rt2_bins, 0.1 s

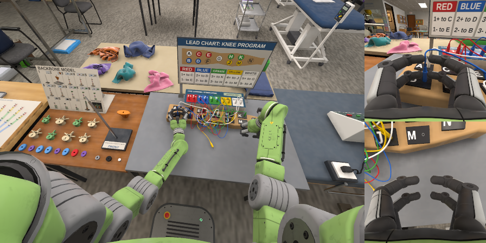R 545 -313 861, 22 -3 -98, -7 -100 2, 19, tips 19 -18 130, 18 17 131, -18 18 131, -18 -18 131. L 676 101 847, 99 17 0, 17 -99 0, 5, tips 19 12 130, 18 -9 129, -18 -13 129, -18 12 129. Base. Camera 103 7 1546, 57 6 -82, 11 -99 0

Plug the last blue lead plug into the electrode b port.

0 126 148 126 127 134 142 216 128 128 128 128 128 128 128 128 128 128 128 128 128 128 128 128 128 128 211 128 128 128 128 128 128 128 127 128 128 129 128 128 128 128
